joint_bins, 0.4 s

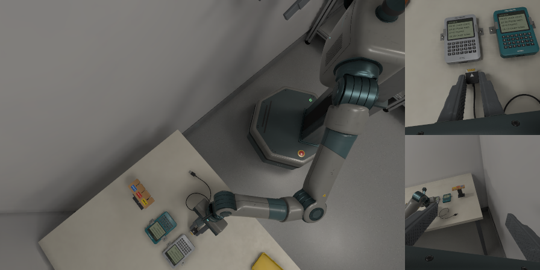R joints 160 30 -113 144 57 -28 -57, 394 69 496, 53 73 -44, 67 -67 -31, 128. L joints -8 54 29 99 -151 87 44, 455 801 33, 29 49 -82, 85 -53 -1, 24. Torso joints 653. Camera 434 702 1121, 9 -26 -96, -96 -27 -2

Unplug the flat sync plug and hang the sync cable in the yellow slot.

128 128 129 128 128 127 129 255 142 154 65 151 92 130 204 0 128
